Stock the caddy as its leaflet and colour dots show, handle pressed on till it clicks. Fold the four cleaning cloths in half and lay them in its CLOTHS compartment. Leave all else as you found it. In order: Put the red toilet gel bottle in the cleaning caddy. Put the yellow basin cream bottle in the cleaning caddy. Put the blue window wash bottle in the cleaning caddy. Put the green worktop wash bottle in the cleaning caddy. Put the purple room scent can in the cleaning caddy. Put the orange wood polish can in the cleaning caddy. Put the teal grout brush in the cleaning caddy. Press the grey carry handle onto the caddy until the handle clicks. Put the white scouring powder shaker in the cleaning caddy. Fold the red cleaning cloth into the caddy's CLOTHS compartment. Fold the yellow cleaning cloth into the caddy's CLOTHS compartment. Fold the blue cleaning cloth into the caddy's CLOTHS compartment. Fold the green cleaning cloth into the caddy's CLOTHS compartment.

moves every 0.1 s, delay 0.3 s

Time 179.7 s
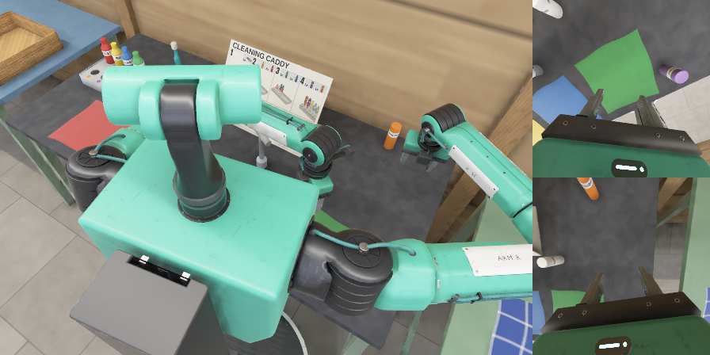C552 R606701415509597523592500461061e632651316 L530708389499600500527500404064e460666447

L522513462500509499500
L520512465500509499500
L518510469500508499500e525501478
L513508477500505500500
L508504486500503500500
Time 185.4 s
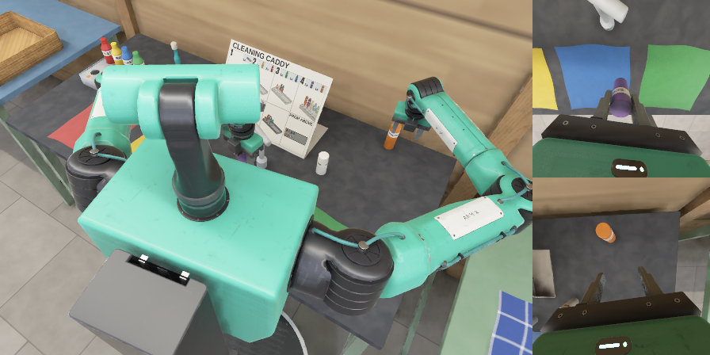C552 R613713459511596524591500458061e622658354 L481709426501600500576499434035e393665454

R504507535 L467500518500491500500
R503505526501501499500 L476499513500493501500
R503503516 L485499508501495501500
R503501506501500499500 L493499503
R501499500 L498498500500500500500
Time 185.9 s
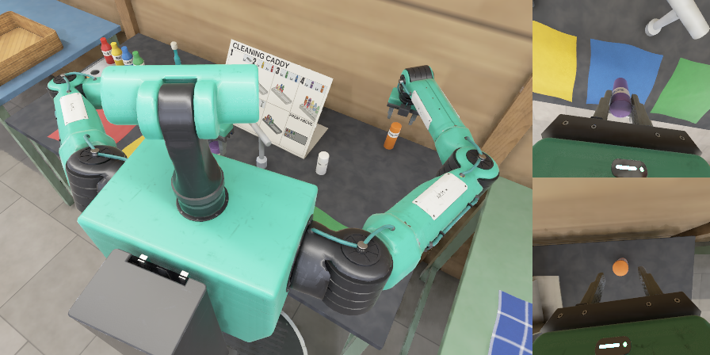C552 R616719482512596525590500456061e608661375 L460709439501600500587499451035e367661444

hold
hold
R500499499
hold
L501500498
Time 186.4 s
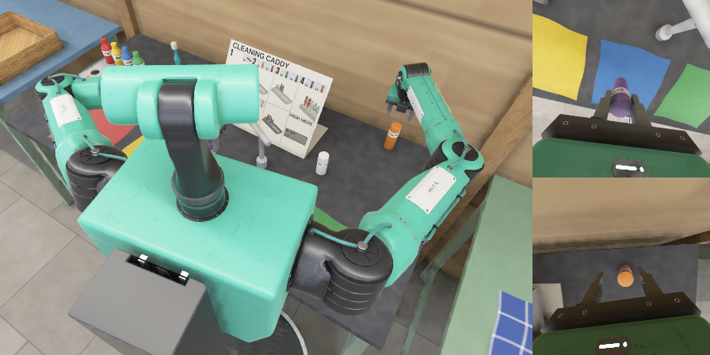C552 R617721487513596526589500455061e603661380 L456709441500600500589500455035e363660441

L502500498
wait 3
R500502498
R499507496499500500500
R499514494498500501500
R499519494498500502500
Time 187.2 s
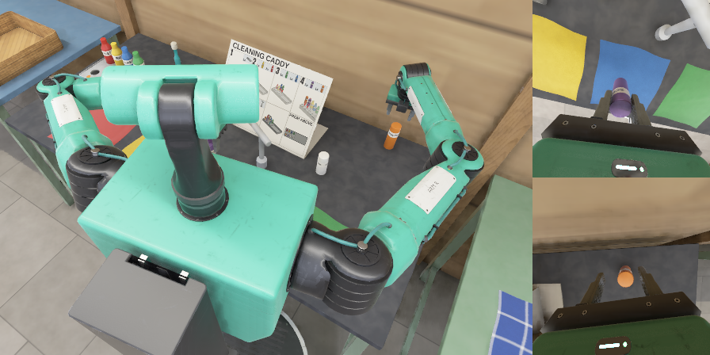C552 R617721487513596526589500455061e603661380 L456709441500600500589500455035e363661442

R500521493498500502500
R500520493497500501500
R499515494
R499508496499500501500
R500503497
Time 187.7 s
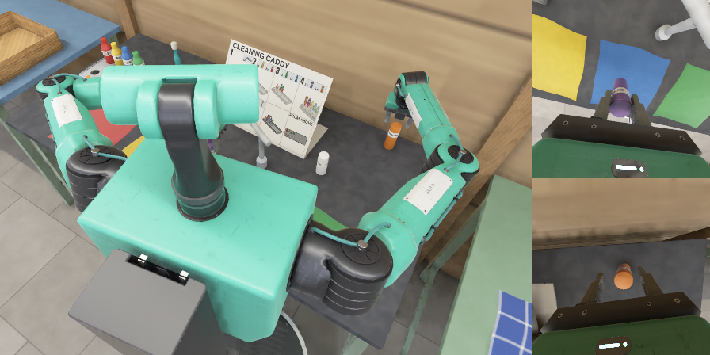C552 R617729485511597523589500455061e602665380 L456709441500600500589500455035e363661442

hold
hold
hold
hold
R500499498
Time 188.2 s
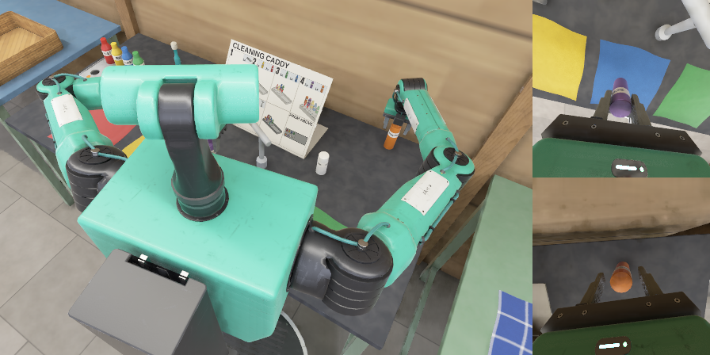C552 R617734483510597521589500455061e601667380 L456709441500600500589500455035e363661442

hold
R501499498
hold
R500499498
hold
R499499498500500500460
R499499499500500500460
R500499499500500500460
R500499499500500500465
hold
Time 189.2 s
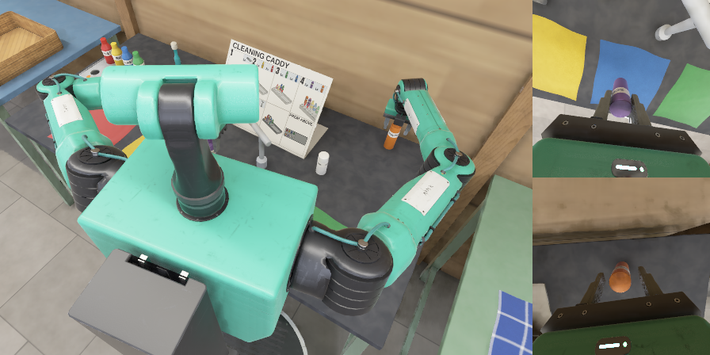C552 R617734483510597520589500455056e602667380 L456709441500600500589500455035e363661442

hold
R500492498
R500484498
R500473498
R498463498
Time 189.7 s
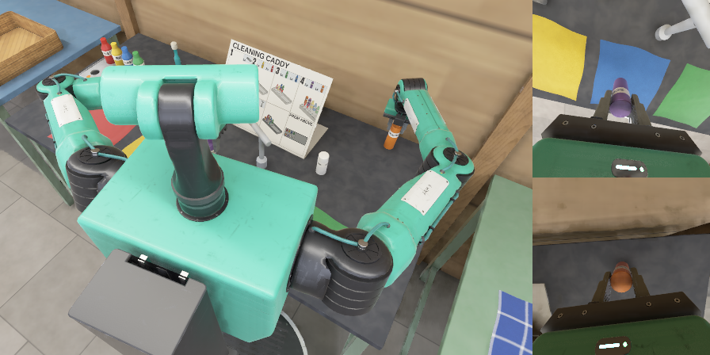C552 R617734483510597520589500455035e601667380 L456709441500600500589500455035e363661442

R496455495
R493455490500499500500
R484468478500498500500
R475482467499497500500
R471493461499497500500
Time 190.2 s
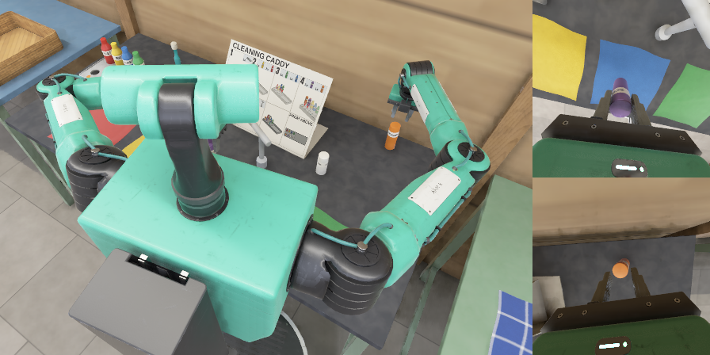C552 R616716482510597521589500455030e606659378 L456709441500600500589500455035e363661442

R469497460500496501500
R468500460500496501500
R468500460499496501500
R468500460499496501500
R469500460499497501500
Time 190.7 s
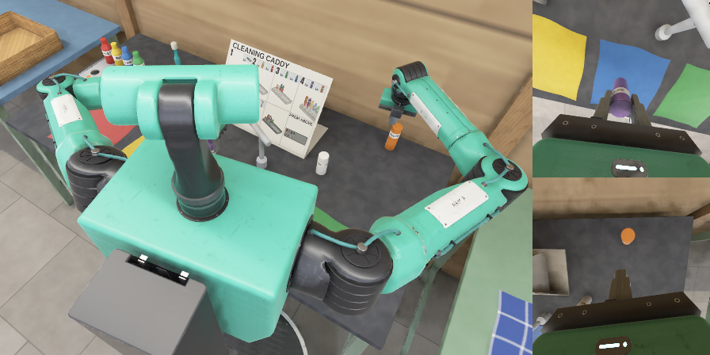C552 R601708464509597522592500461000e617656364 L456709441500600500589500455035e363661442

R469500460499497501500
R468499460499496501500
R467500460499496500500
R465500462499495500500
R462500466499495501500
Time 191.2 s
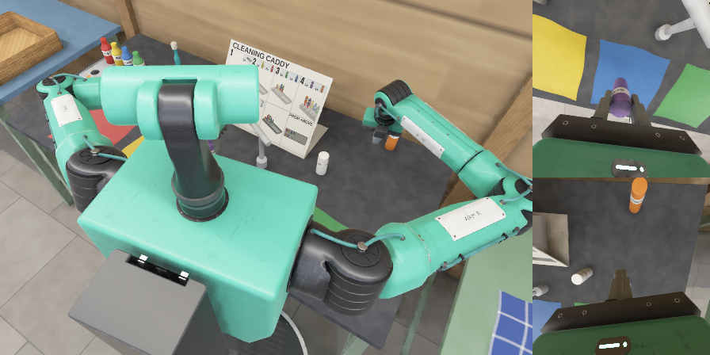C552 R584708443508597522594500467000e624657351 L456709441500600500589500455035e363661442

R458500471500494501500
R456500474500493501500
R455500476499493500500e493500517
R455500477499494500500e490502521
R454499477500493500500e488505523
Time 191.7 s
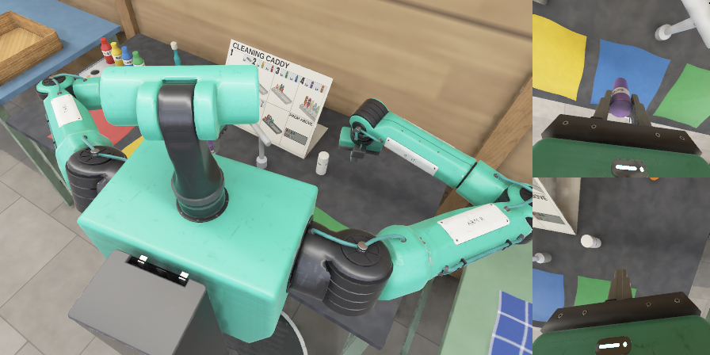C552 R563708426505597523597500476000e625658347 L456709441500600500589500455035e364661442

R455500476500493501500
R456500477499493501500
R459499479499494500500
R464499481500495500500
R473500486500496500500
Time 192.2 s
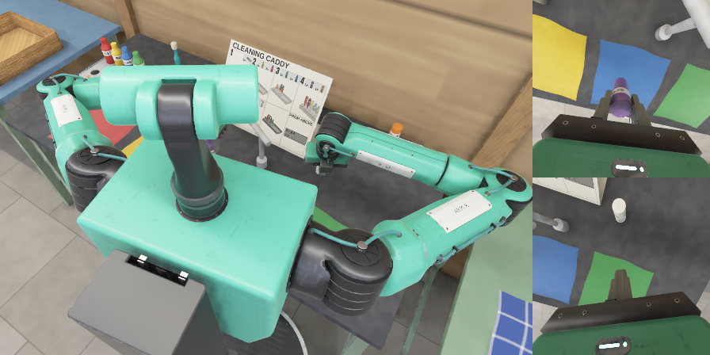C552 R538708414502597523599500489000e620660358 L456709441500600500589500455035e364661442

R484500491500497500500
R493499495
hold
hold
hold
